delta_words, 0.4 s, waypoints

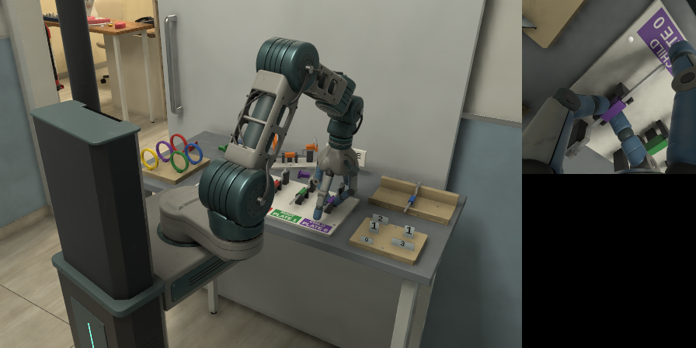R 200 641 1118, -4 100 3, -86 -4 51, 6, tips 0 -12 156, 98 0 156, 0 12 157, -108 0 151. Base. Camera 682, 0 45 89, 100 -1 0

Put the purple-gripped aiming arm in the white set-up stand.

R up 3 tipaway 0 close 6t500506497i500500500m500490495r500500500 B500500500
